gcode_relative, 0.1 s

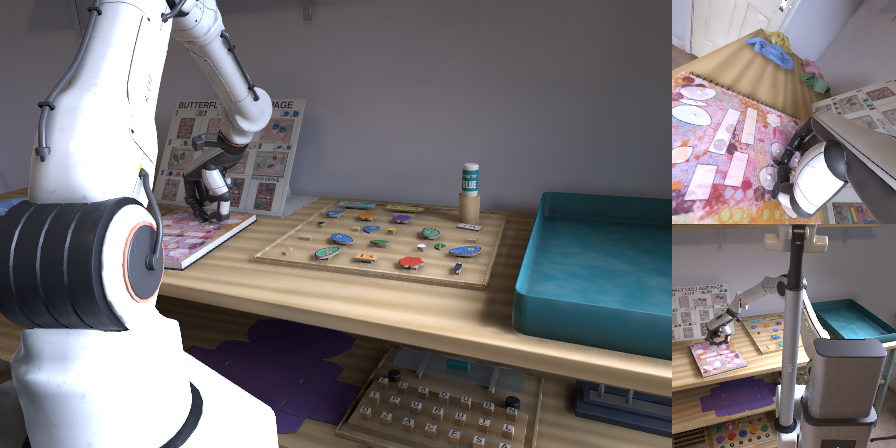R 503 496 16, 1 1 -100, -7 100 1, 0, tips 25 53 154, 26 80 156, 9 64 89, -15 61 79, -31 60 72. Base. Camera -88 -465 353, 69 66 -31, 68 -73 -4

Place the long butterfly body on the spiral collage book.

G91 G1 X-0.5 Y0.2 Z-1.9
